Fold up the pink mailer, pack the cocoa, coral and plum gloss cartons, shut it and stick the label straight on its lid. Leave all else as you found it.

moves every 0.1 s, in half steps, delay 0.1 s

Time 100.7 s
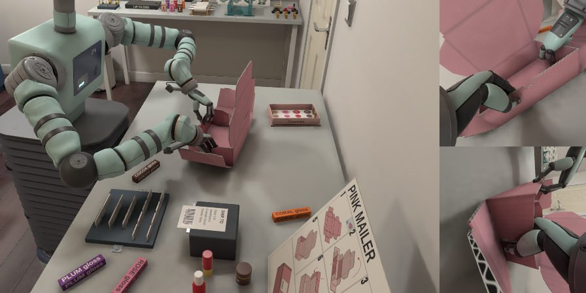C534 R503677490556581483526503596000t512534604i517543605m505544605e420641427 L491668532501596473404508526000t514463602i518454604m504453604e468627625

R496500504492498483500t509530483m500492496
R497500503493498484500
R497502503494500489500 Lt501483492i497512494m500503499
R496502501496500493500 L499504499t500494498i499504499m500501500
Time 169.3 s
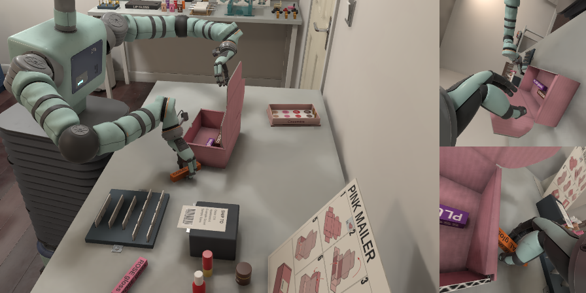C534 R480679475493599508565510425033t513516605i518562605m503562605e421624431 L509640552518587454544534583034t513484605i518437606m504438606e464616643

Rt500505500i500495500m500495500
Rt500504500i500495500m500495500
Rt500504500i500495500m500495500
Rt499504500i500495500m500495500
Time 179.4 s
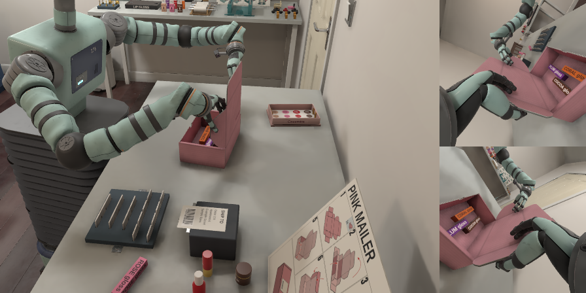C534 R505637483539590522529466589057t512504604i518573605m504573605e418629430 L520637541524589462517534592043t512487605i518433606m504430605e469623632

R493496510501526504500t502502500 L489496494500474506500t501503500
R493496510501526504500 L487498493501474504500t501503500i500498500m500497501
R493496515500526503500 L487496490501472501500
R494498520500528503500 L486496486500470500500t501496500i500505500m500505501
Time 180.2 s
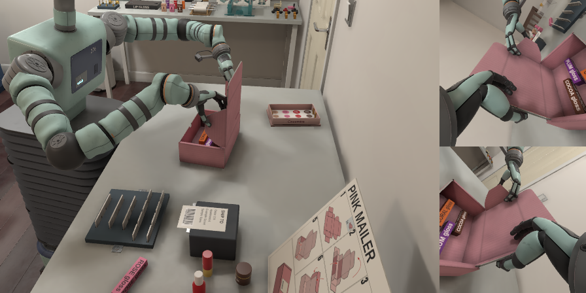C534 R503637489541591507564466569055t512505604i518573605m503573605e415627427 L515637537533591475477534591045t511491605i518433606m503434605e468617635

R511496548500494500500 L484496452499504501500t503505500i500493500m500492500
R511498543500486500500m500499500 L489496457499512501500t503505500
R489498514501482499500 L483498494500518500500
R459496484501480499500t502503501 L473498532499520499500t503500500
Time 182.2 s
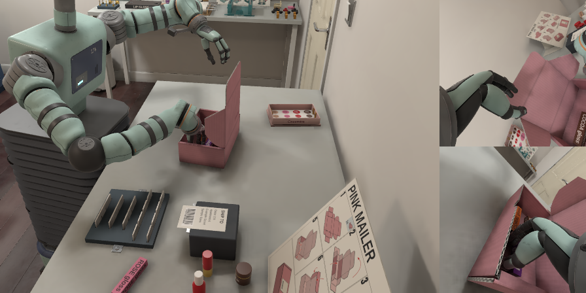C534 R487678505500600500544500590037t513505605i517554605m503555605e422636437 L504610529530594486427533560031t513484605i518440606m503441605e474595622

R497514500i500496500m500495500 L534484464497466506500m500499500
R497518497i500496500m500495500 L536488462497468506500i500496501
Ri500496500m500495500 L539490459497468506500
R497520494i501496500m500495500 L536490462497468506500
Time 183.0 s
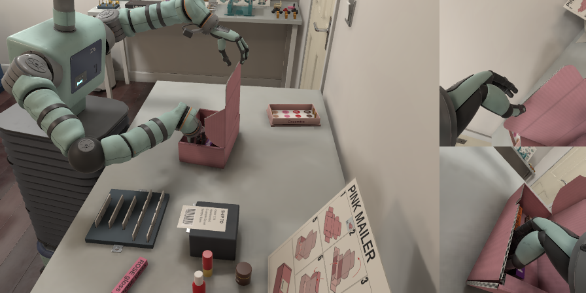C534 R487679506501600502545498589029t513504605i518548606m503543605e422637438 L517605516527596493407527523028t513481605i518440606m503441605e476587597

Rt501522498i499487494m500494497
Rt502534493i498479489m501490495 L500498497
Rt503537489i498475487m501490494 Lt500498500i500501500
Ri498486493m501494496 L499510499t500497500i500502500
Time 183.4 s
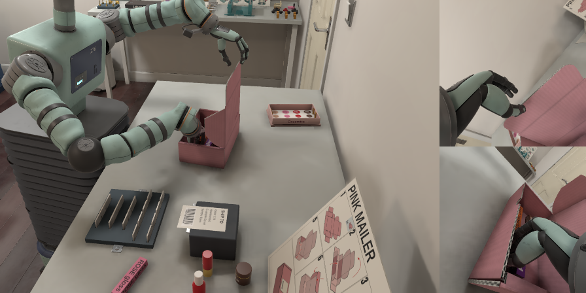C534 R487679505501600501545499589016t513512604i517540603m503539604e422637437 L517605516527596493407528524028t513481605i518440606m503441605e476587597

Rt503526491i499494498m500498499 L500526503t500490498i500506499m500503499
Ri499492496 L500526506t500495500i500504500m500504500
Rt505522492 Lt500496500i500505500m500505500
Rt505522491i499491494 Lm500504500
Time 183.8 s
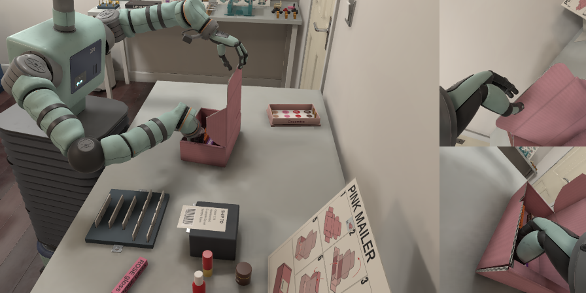C534 R487679505500600499544500590000t511527601i516531601m504533600e422637437 L516609516527596493407528524020t513476604i518444605m503442605e476589598

Rt505522491 Lt500495499i500504499m500501500
R500498500500500500500i499491494 L500498500t501485495i499510497m500504499
Rt505520491i500492494m499497498 Lt502477490i499515494m500507497
Rm499497498 Lt502479491i499514495m500508497
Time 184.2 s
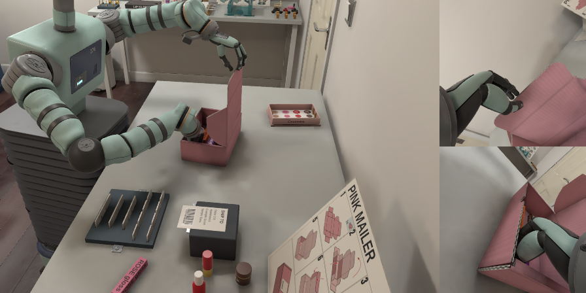C534 R487679505500600499544501590000t510530601i516530600m505536602e422637437 L516610516527596493407528524012t513472604i518448605m503446605e476590598

Rt505519490i500493494m499498498 L496496501t502485493i500512495
Rt504519491i501493495 Li500513495
Rt503512494i501497497m499500499 Lt499516505i501494502m500495503
R499502501t501494503i504513506m498508504 L499510501i500490503m500493504
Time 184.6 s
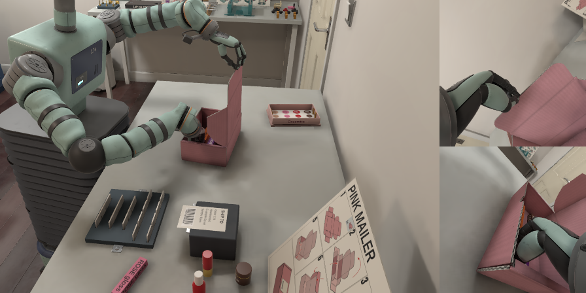C534 R487679505500600499544501590000t509530601i516531600m505537602e422637437 L516610516527596493407528524000t514459600i518455603m503452603e476589598

R499508501t501497503i504513506 L497524500t499516504m500494503
R497512500m499506504 L496532501i500493501m500496502
R497514500501498501500t502499502 Lt500496500i500501501m500502501
R500516500t503500502i501506502m500503502 L507530499t500495500i500504500
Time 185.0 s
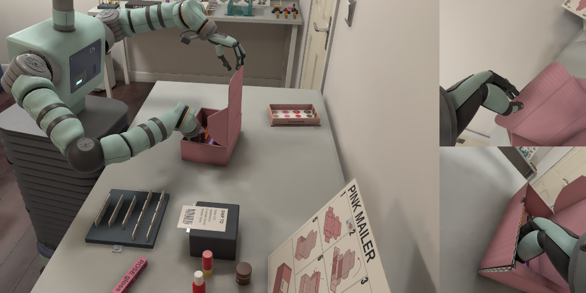C534 R486679505501600499544500590000t508530602i518538604m503541604e422637438 L515610516529596493407530524016t512474604i518447605m503445605e476590598

Ri501505502m500502502 Li500505500
Rt503501501i500504501 Lt500496500i500506500m500504501
Rt504502501m500501501 Lt500496500i500505500m500503501
Rt504503501i500502501 Li500505500m500503501
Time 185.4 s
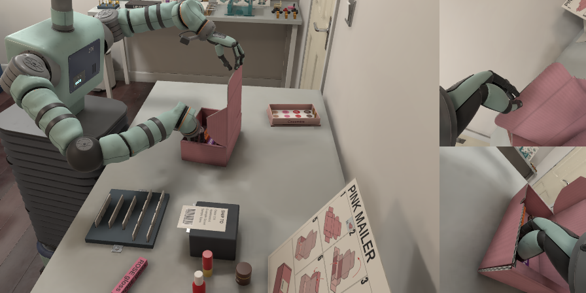C534 R486679505501600500544500590000t508530603i519541605m503542605e422637438 L515610516529595493408530523007t512469604i518451605m503448604e477590598

Lt500496500i500505500m500498501
Rt504504501 Lt500496500
Rt505505500i499500500m500499500 L508532500501500501500t501493497i500501499m501502499
Rt506512496i498492497m500496498 L500534503499500490500t503480491i499507496m501508497
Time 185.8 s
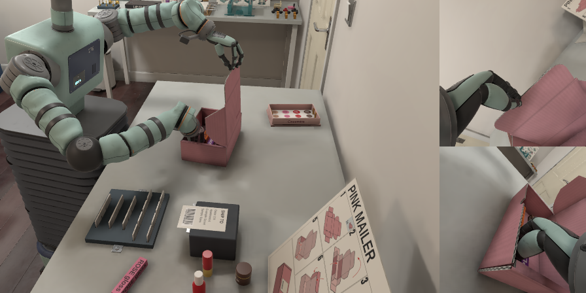C534 R486679505501600500544500590000t508532604i519542605m503542605e422637438 L514609516529595492407530523001t512468605i517460604m503449605e477590598

Rt507524489i498484493m501492496 L490536504496500476500t505469483i499514491m501512495
Rt509533481i498479488m501489493 L486536505495500472500t505470483i499517491
Rt508532482 L484536507493500470500
Rt508530483i499486491 L484528507493500467500
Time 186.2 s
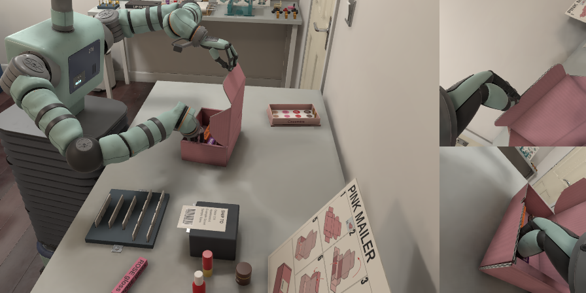C534 R486679504501600499544500590000t509534604i517536603m504541605e422637437 L512611517541590489412543522000t510461602i517458604m504455603e477593602

Rm500490495 L483524505493500467500i499518490
Rt507527485 L480524505493500467500
L480526505492500466500
L482528504492500466500e501536499
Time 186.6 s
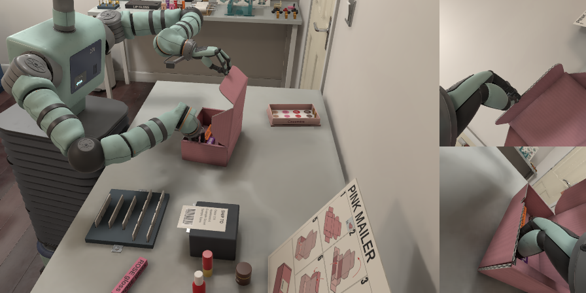C534 R487679505501600500544500590000t510538602i517534602m504541604e422637438 L508616518565574484428567518000t510459602i517458604m504455603e478600603

L484530504492500466500t506477486e501536496
L486532503493500470500
L489534503495500474500
L493534501497502483500
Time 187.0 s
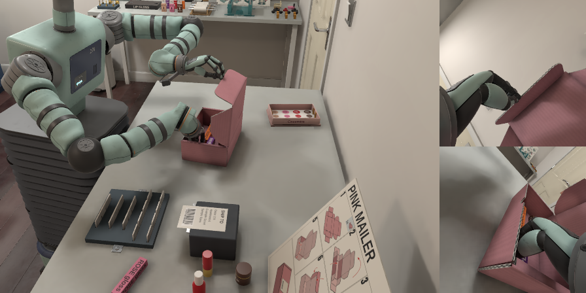C534 R487679505501600500544499590000t510538602i517534602m504541604e422637437 L505620519582554480447584513000t510459602i517458604m504454603e478608602

L494534500499502493500i499517490
L494534500500500497500t505485492i499511494m500503499
L494536497t503499499i500501498m500500501e497520491
L497534497t503515503i500488501m499492502
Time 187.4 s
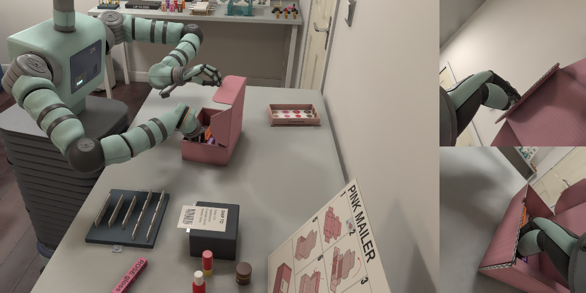C534 R487679505501600500544499590000t510538602i517534602m504541604e422637437 L503627519586547478455589511000t510459602i517459604m504454603e478615602

L499534499t502511502i500494501m499497501
L500532500t502514502i500490501m500493501
L503530500t500506501i500496501m500498500
L506524500t500509501i500490501m500493500
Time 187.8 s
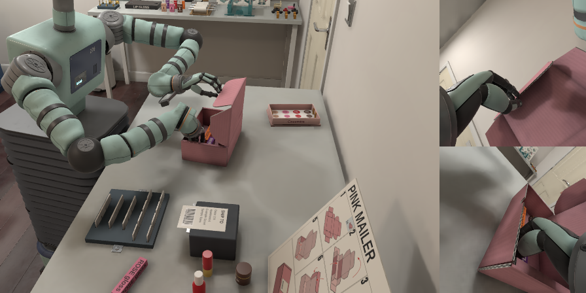C534 R487679505501600500544499590000t510538602i517534602m504541604e422637437 L502634519586546479455589512009t512471604i518450605m503448605e477619601

L503512500t500503500i500497500m500497499
L494490503t500508500i500492500m500493499e503492500
L490466504t500502500i500498500m500498500e503482503
L489450503500500506500t500507500i500492500m500493500e504476504
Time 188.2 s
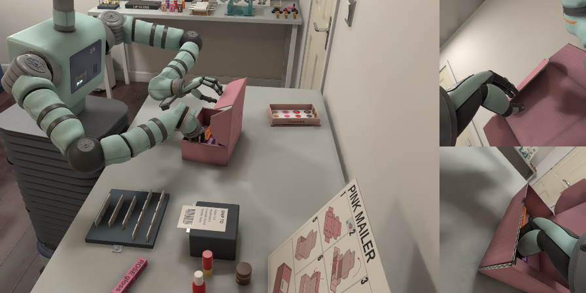C534 R487679505501600500544499590000t510538602i517534602m504541604e422637437 L502636519586547479455589512022t512477604i518443605m503441605e477620601

L487446504500500508500t500503500i500496499m500499500e504476504
L474456508503500511500t500508500i500490499m500495500e501492504
L460464511504500513500t500503500i500496499m501500500e497508500
L453470512503500511500t500508500i500495500m500495500e497522494
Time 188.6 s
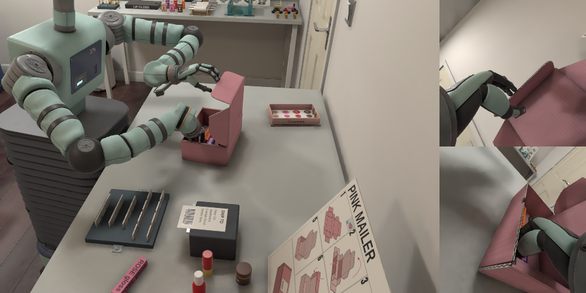C534 R487679505501600500544499590000t510539602i517534602m504541604e422637437 L498625520583552479450586513035t512483604i518435605m503436605e477616602

L455474514503500511500e496530490
L473484507e497522491
L493494501m500498500e499506496
Le499498499
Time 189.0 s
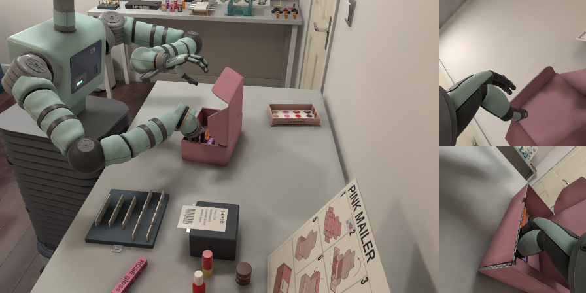C534 R487679505501600500544499590000t510539602i517534602m504541604e422637437 L489620522578559480443581514047t512490605i518430605m503431605e477621600

hold
R499514501t507525485i499487492m500490495 L503498506501502501500t501501500m500499500
R504508510t505514493i500498498m499499498 L511496528503512509500
R508492517501502501500t503489502i501520504m499512501 L522494554507522516500m500499500
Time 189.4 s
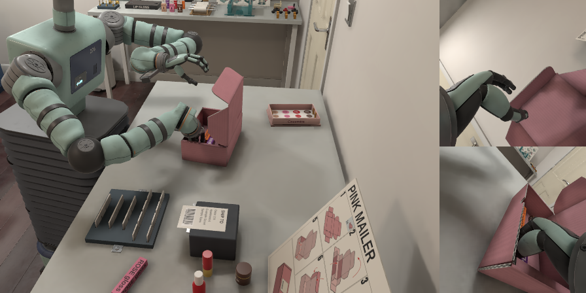C534 R487679505501600500544499590000t510538602i517534602m504541604e422637437 L489620523578559480443581515048t512491605i518430605m503430605e477621601

R507452516t503470503i501532504m499528502 L526492567507526518500e480400628
R501410510t503468503i501532503 L525488568507526518500
R494392500t501477501i499522500m501518500 L520488567508526520500
R493390493501502499500t500490499m501508499 L520490564508528520500
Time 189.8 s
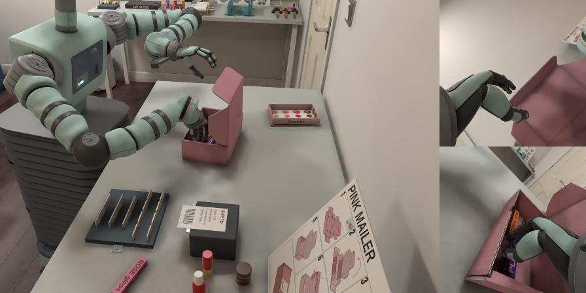C534 R489672508500600501544499590020t512524605i518556606m503558606e425632438 L494620533568568471438574528049t513492605i518430605m503430605e473602627

R492398474507510499500 L525492560508528520500
R489408455511516497500 L528494554508528520500
R485414439516522496500 L533496543508528520500
R482420430518526496500 L536496532508528520500
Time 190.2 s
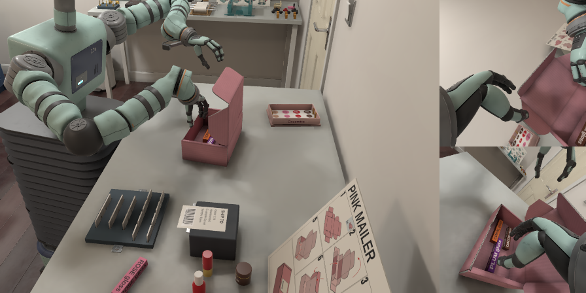C534 R487647502503600505551495586050t512508604i517571606m504571605e423620431 L500619549548580463436560548049t513492605i518430605m503430605e457591650

R491424428518526496500 L542498517507528518500
R506428432520526495500 L548500506507528518500
R530440445520528495500 L555502494507528518500e526470464
R554454455520528495500 L561504485507526516500e540480450
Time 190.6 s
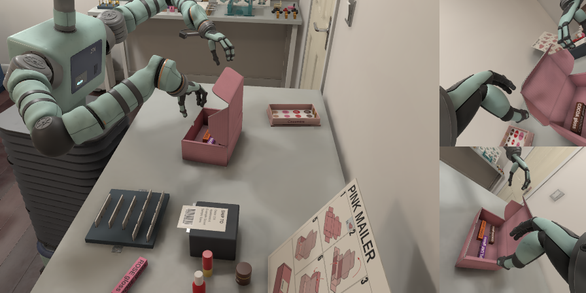C534 R485631489508598516564482575050t512508604i517571606m504571605e411613421 L508619553530587460439549562049t513492605i518430605m503430605e452586652

R577468467520528495500 L564508480507524516500e553514445
R589484480518526496500 L560516475508526517500
R574524495513520496500 L540542475504522513500
R545564509507512496500 L517568478501512507500
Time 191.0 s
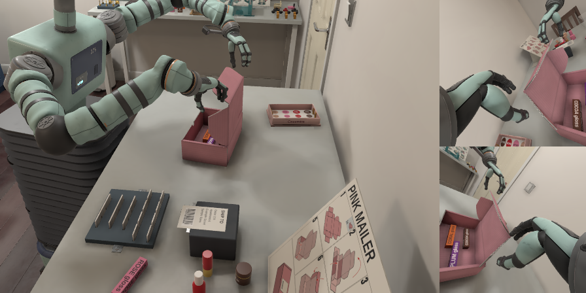C534 R499622481516594529577470556050t512508604i517571606m504571605e415613424 L522621550510592462447538576049t513492605i518430605m503430605e463587641

R520560514 L502558482
R504536516500502497500 L493534484
R498516524 L486514480
R498506533 L485504473500500500500
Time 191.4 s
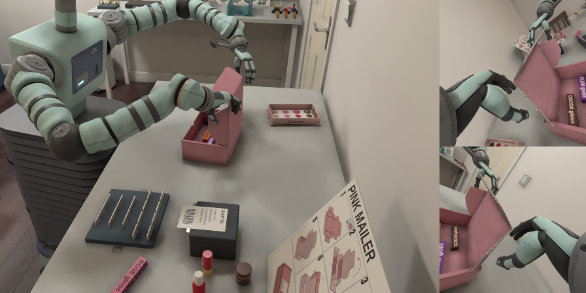C534 R509633482520592533581465548050t512508604i517571606m504571605e418621427 L525634545502593462452534581049t513492605i518430605m503430605e467595637

R500500537 L483498469
R498498535 L481498469e507488482
R493498532 L476500476e506484483
R484500527t501501500i501500500 L475500483t500499500
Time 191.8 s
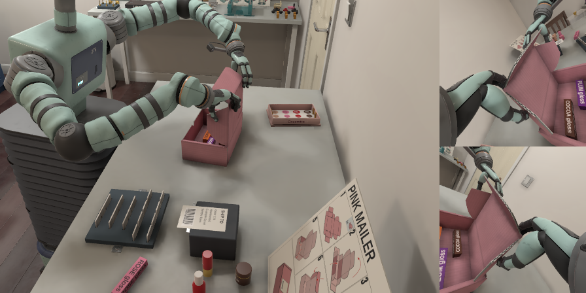C534 R509635489520592532581465548051t512507604i517571606m504571605e420621429 L523635539502593463452534581050t513492604i518430605m503430605e469593633

R476504518t501502500 L469504494
R470510512t502503500 L466508502t501498500
R470512510 L467512507
R472514508 L470516507t502498500
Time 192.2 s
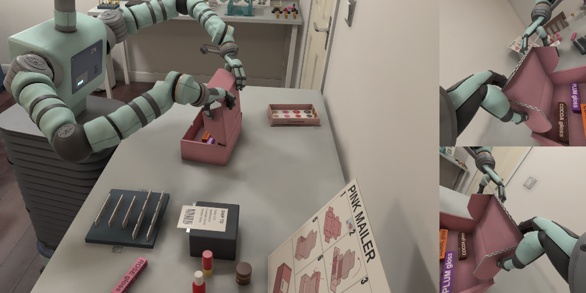C534 R505636494521592532581465548052t512506604i518571606m504571605e419622428 L516636537502593463452534581051t511493604i518430605m503430605e468590634

R473518507t502503500 L472518505
R473522507i500499499 L473520504t503498500
R472524508 L472524505
R472530508t502502501i500498500 L470528507i500500501
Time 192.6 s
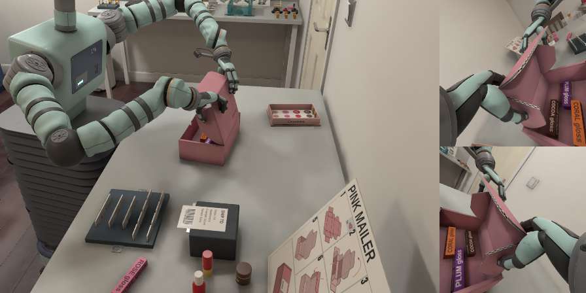C534 R499640495521592532581465548051t512508604i518572605m504571605e415624426 L511641538502593462452534581050t512492604i518429605m503430605e466588636

R474534508 L473532504t502498501
R477534505 L476534504
R477538500 L479536510
R480534494i500497500 L484536513
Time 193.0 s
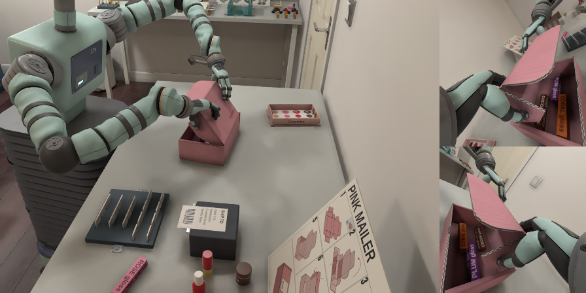C534 R494647497521592532581465548050t513508605i518572605m504571605e411629424 L506647539502593462452534581050t513492605i518429606m503430605e465587637

R485494484t501500500i500498500 L489524508t500497500m500501500
R489448477t500502500i500497500m500499500 Lt500494499i500504500m500502500
R486422491497510500500t499500500i500501500m500501500 Li500506500
R480418511494524500500t499497500i500503500m500502500 Lt500496500
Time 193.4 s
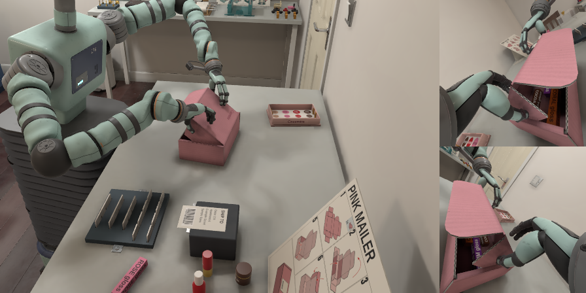C534 R491649494521592532581465548049t514509605i518570605m504571605e407627422 L504653542502593462452534581050t513491605i518427606m503430605e465591639

R478438529492530500500m500503500 Li500505500
R481462541490534498500 L497500500m500501500
R487480552492536497500t500497499i500502500m500502500 Lt501498500
R491494565493536499500t500497499i500502500m500502500 Lt501499500i500504500
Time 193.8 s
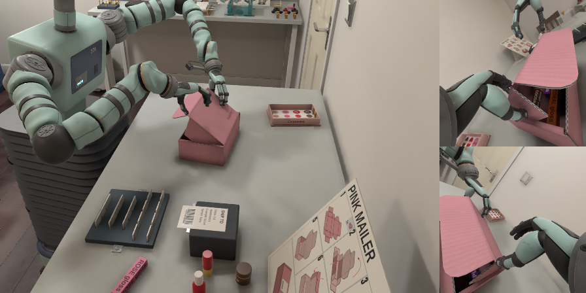C534 R487634499527594521589467531054t513507605i518573605m503573605e413618423 L503653541502593462452534581047t512489605i518427606m503431605e465591639

R495504575493538499500 Lt501500500i500503500m500499500
R498508578492538497500t500498500i500502500m500502500 Lt501501500i500502500
R498510578492536497500 Lt501502500
R496510574492534497500 Li500502500
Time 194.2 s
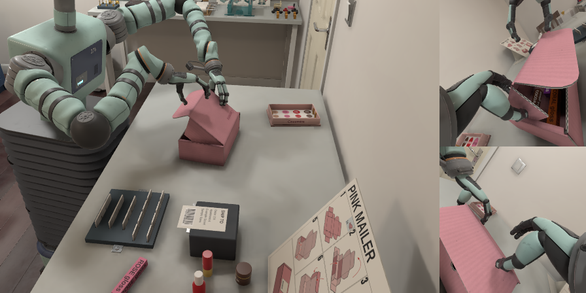C534 R486635514533594507594467507058t513504604i518575605m503575605e430617438 L504653542502593462452534581048t513490605i518427605m503431605e465591639

R497504548493522499500
R496498516497508500500 Lt500498500i500503500
R496496499 Lt500496500i500505500m500501500
Lt499501500i500504500m500499500
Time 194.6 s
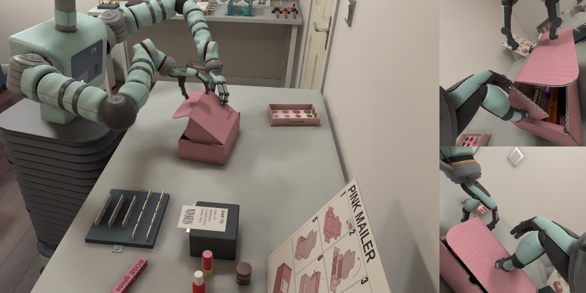C534 R486637525534594497594466493060t513503604i518576605m503576605e440616454 L504653542502593462452534581050t513491605i518426605m503430605e465591639

hold
Li500504500
R494504500
R490516501501502499500 Li499505500
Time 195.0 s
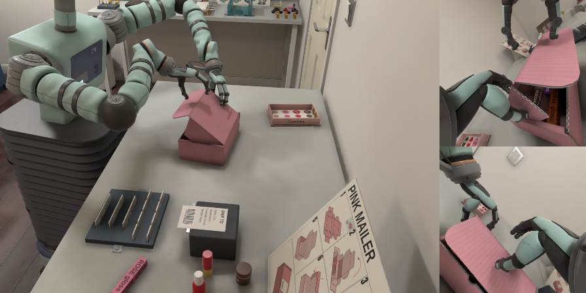C534 R486636524534594497594466493060t513503604i518576605m503576605e440616454 L504653542502593462452534581050t512492605i518427605m503430605e465591639

R490520501 L496492501501504499500t500501500i499504500m500499500e501492493
R497516500 L498478510506510494500e496486501
R501512499 L506470511509516492500t500502499i500502500m500498500
L516476502513524487500i500498500
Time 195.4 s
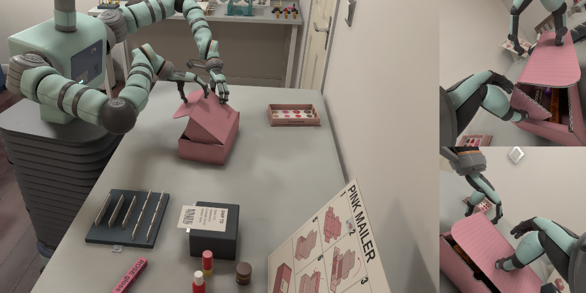C534 R485641524534594498594466492060t513503604i518576605m503576605e440619454 L504651543502593464455533583050t512492605i517431605m503429605e464589639

L526484492516530485500t500502500i500496500m500498500
L531486486516530485500
L530486485514530483500t500502500i500496500m500498500
L528488486514530483500
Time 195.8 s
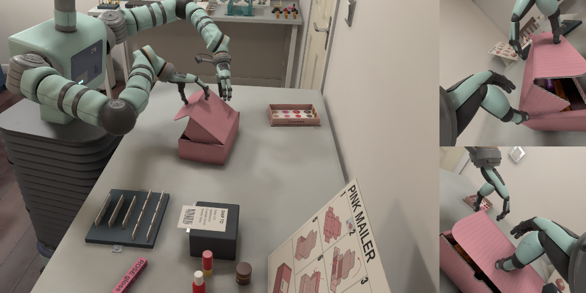C534 R486641524534594498594466492060t513503604i518576605m503576605e440619454 L510648542506596473477527593054t512494604i517428605m503427605e467596638

L530488485516530485500t501502500i500497500m500497500
L531490483516530485500m500498500
L530498473514528483500t500502500i500498500m500498500
L530514457514526483500t500502500
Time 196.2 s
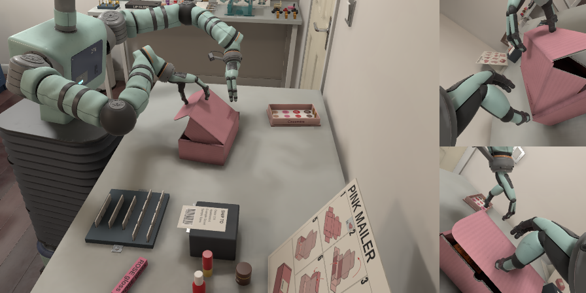C534 R486641524534594498594466492060t513503604i518576605m503576605e440619454 L516646540511598481499519598058t512496604i517425605m503425605e472600629

L525530442513520487500
L515548432507510493500e519526417
L504562435
L494568450
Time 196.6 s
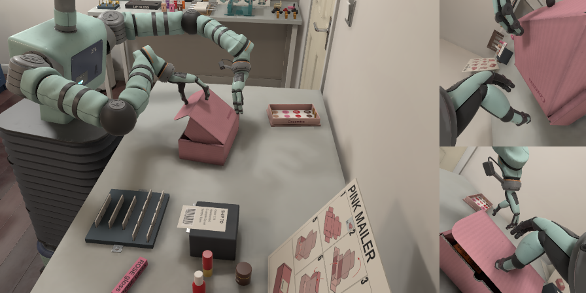C534 R486641524534594498594466492060t513503604i518576605m503576605e440619454 L523651530517598488518509598061t513498604i517424605m503424605e477604612

R499498501 L486562469
R500502500t499500500 L480540486
R501510499 L482518498
R506520497 L487504501
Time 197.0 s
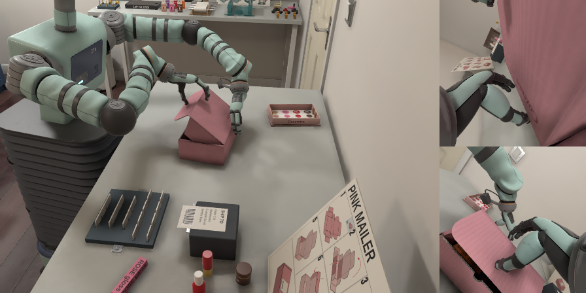C534 R486642524534594498594466492060t513503604i518576605m503576605e440619454 L521666520518598488519508598062t513498604i517424605m503424605e477611606

R509524497 L494500500
R511524497
R511518497 Lt502500500i501500500
R513512496
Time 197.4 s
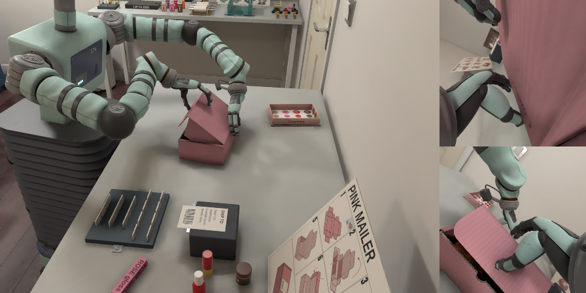C534 R488647524534594498594466492061t512502604i518576605m503576605e439622453 L520667520518598488519508598062t511498604i517424605m503424605e477612606

R514508495 Lt503500500
R514506495t500502501
R510508496
R501516499t500504501
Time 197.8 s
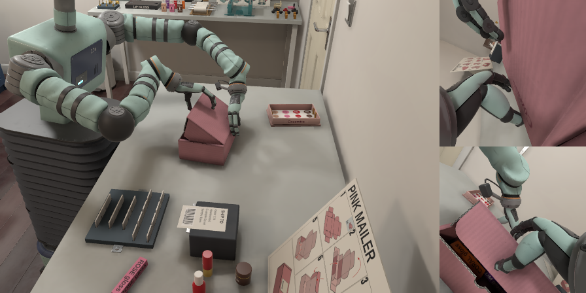C534 R492649523534594498594466492063t513500604i518576605m503576605e438623453 L520667520518598488519508598062t512498604i518424605m503424605e477612606

R493522501 Lt503503501i501496500m500496500
R489524503t500506500
R489522503t500502500i500499500 Lt504504500i501495500
R490524501t500507500i500493500m500497500 Lt504505500i501494500m500496500
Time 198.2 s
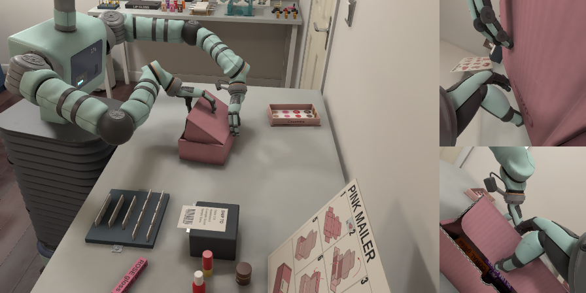C534 R491654523534594498594465492063t513501605i518577605m503576605e437626453 L520667520518598488519508598067t512501605i518421605m503421605e477612606

R489520503500500506500t500504500i500495500m500497500 Lt504507499i501492499m500495500
R479510504500500517500t500501500i500500501m500499500 L497498500t504508498i501492498m500495500
R474502505501500527500i500502500m500501500 L504492501t504507498
R479500504502500531500t500499500i500502500 L514476506i499499500
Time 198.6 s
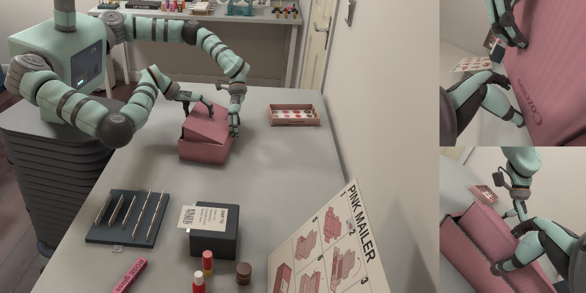C534 R488658524530595498595470492064t513500604i518577605m503578605e437629453 L520667520518598488519508598079t514506604i519413605m503416605e477612606

R486502503504500533500t500498500i500502500m500501500 L520460517t498500501i499502501
R493504501504500533500t500497500i500502500m500501500 L517450537t497497501i499503501
R496504501501500530500t500495500i500506500m500504500 L514448554i500503501e498472533
R496504501501500524500i500504500m500504501 L511446560
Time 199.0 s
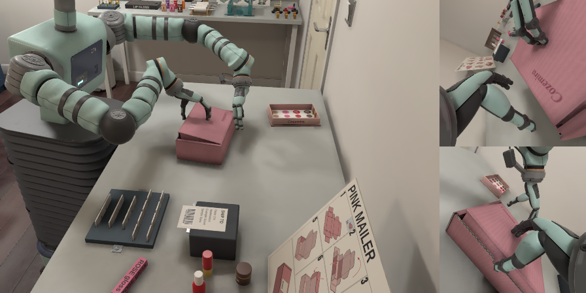C534 R485658524510600500599490491068t513500604i518580605m503581604e438626455 L524662523518598488519508598080t515510603i518412605m503415605e477609609

R499504501503500520500 L508454551
R500504500503500514500i499499500 L503474525
R499506499501500510500
R499508499501500507500
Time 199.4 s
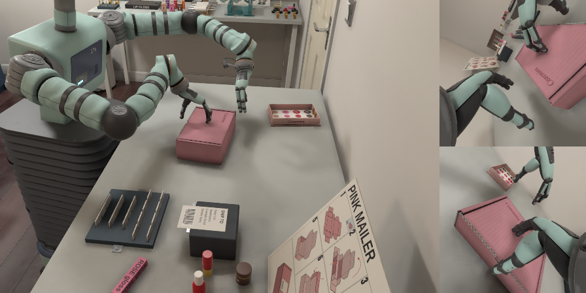C534 R484660525493600501599507491077t513495604i518585605m503584605e439624456 L526652535519597488518509598080t513507604i518414605m503415605e476604616

R499508499
R499508499500500503500
hold
Rm501500502 L500498500
